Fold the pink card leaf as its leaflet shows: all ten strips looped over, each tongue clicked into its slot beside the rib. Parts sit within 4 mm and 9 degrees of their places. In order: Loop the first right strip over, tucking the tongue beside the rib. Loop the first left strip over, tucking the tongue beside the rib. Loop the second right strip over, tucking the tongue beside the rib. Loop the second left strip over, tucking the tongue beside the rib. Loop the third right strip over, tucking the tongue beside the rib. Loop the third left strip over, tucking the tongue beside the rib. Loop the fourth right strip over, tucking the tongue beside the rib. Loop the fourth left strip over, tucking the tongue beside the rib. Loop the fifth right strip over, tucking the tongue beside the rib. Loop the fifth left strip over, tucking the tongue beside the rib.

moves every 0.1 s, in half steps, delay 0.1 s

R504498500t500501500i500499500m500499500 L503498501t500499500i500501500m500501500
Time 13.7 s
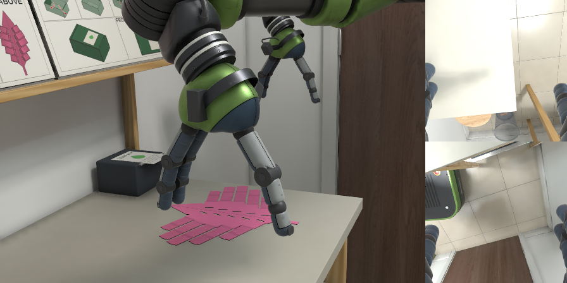C514 R539550567500600500421500561126t500425646i512574647m488574647e607470564 L497550389500600500579500438126t500575645i512426647m488426647e561486439

R504498503499498503500t500509500i500491500m500491500 L495498513501502502500t500491500i500509500m500509500
R501500506497494508500t500512500i500488500m500488500 L483498535504508503500t500488500i500512500m500512500
R496502511494488514500t500511499i500489499m500489499 L470500563505514506500t500489500i500511500m500511500
R494502516491482518500t500510499i500490499m500490499 L461502590508520507500t500489500i500511500m500511500
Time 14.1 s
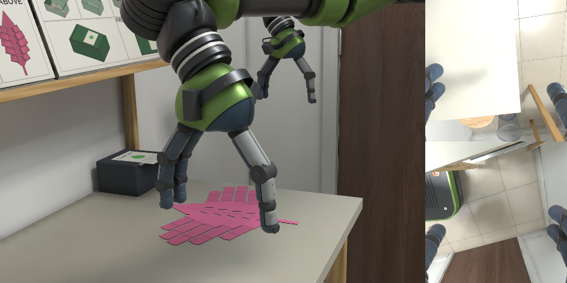C514 R538550568496600498419498559108t500437646i512562647m488562647e609472565 L494550394499600502576502435109t500564646i512438647m488438647e560486441

R492502520488478521500t500511500i500489500m500489500 L455504608511522508500t500489500i500511500m500511500
R494500520489476523500t500512500i500488500m500488500 L455502617511524508500t500489500i500511500m500511500
R496500520489476523500t500512500i500488500m500488500 L458502620511524508500t500489500i500511500m500511500
R498498519492476524500t500512500i500488500m500488500 L463502622511526508500t500489500i500511500m500511500
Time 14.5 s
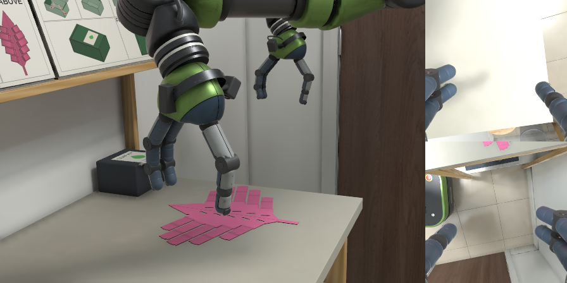C514 R536551571484598490413491548080t500450645i512548647m488548647e613475567 L486551414495600508566509426083t500551646i512451647m488451647e560488448

R500496518492474524500t500512500i500488500m500488500 L471502623512526507500t500489500i500511500m500511500
R502494517492474524500t500512500i500488500m500488500 L476500625512526507500t500489500i500511500m500511500
R502494517493474521500t500512500i500488500m500488500 L479498626512524507500t500489500i500512500m500512500
R503494516493474521500t500512500i500488500m500488500 L484498628514524506500t500488500i500512500m500512500
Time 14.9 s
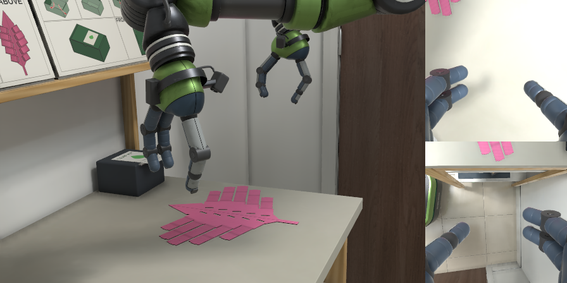C514 R535550574473594482408480534052t500465646i512534647m488534647e617480568 L481552436493599516554517417056t500537646i512464647m488464647e562490456

R508494516493474521500t500512500i500488500m500488500 L490498627514526506500t500488500i500512500m500512500
R510492517495474522500t500502500i500499500m500499500 L495498627514526506500t500487500i500513500m500513500
R512490516495472522500t500510497i500492498m500492498 L502496628514526506500i500509500m500509500
R513488514495472522500t500504500i500496500m500496500 L507496630513526505500t500489497i500508498m500508498
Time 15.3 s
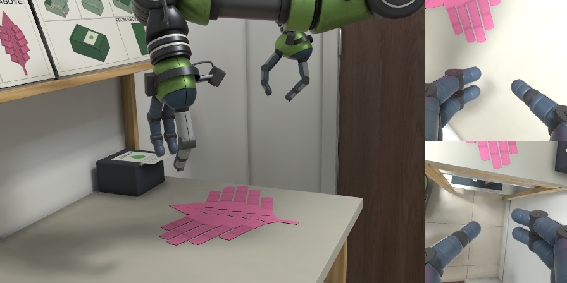C514 R536549577465590475407470522035t500474645i512526647m488526647e621482569 L479552456492597523541525412030t500524646i512477647m488477647e563492461

R516488515497472521500 L513496627513526505500t500495500i500504500m500504500
R519488515497472521500t500501500i500499500m500499500 L517494627513526505500t500490497i500508498m500508498
R520488515498472519500t500515494i500488496m500488496 L523494626515526504500t500481491i500516494m500516494
R522488514498472519500t500501500i500499500m500499500 L527494625514526502500t500496499i500503499m500503499
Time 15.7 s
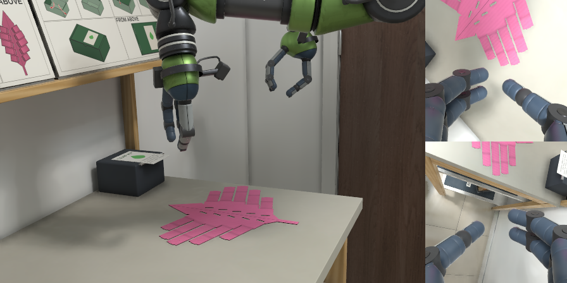C514 R538547579458584465410457505020t500482644i512519645m488519645e627487570 L482551481495594533525533409004t500509642i512488644m488488644e567494469

R525488515498470519500t500507498i500494499m500494499 L533492624514526502500t500508503i500495502m500495502
R527488514499470521500t500493503i500504502m500504502 L539492621514526502500
R529486515501470520500 L545492620514528502500
R533486513500470518500 L550492618514528502500t500503501
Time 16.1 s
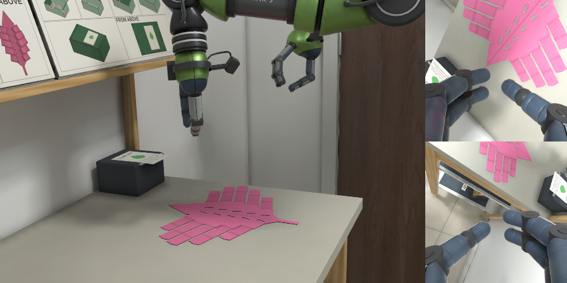C514 R542545581456579457416447489019t500482645i512518646m488518646e633490571 L488550503500591541509541409015t500516645i512484646m488484646e571495475

R535486512502470517500 L554490616514528502500
R537488511502470517500 L559490614515526499500
R538488510503470516500 L565488611515526499500
R539486512503470516500 L570488608515528499500
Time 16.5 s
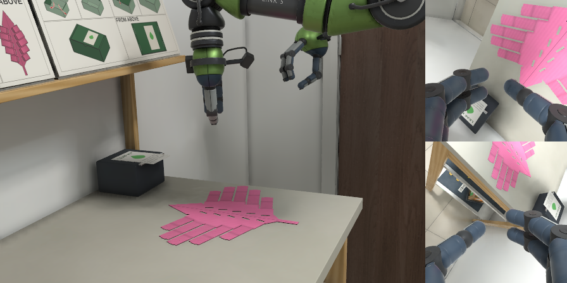C514 R548542583457575450425439474023t500479645i512519646m488519646e638493571 L498549523507588548495548413017t500517645i512483646m488483646e576497479

R542486513503468516500 L575488606515528499500
R544488512505468515500 L578488602514528498500
R545488511505468515500 L583486598514528498500
R547488511507468514500 L587486593514528498500
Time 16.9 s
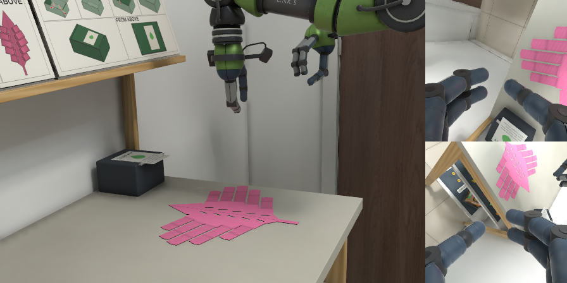C514 R555540585460572444438433459023t500479645i512519646m488519646e644496570 L512547541516583553481555419017t500517645i512483646m488483646e581498482

R550488511506468513500 L592486589514528498500
R550488511506468513500 L595484585514528498500
R553488512508468512500 L599482581513528496500
R553488512508468512500 L601484576515528495500
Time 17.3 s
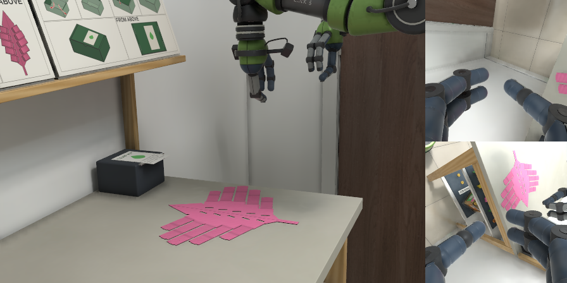C514 R563539587465572440451431447023t500479645i512519646m488519646e648498569 L526544555525579555470561427017t500517645i512483646m488483646e585499484

R554490511509468509500 L605484571515528495500
R556490511509468509500 L607482566515528495500
R554492510509470509500 L600482556513526494500
R545492510508476507500 L585486543509522496500
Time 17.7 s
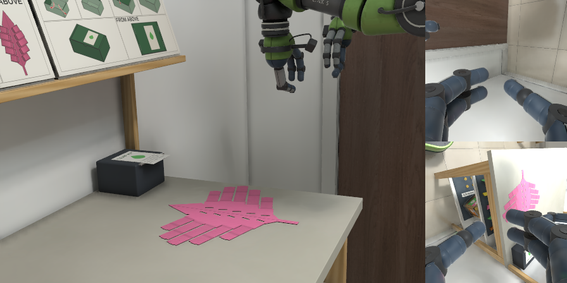C514 R574537589474573437468432434023t500479645i512519646m488519646e655500567 L547541569538573556459568439017t500517645i512483646m488483646e592501485

R531494505504484505500 L560490527507516497500
R516496501 L531494514
hold
L502498499
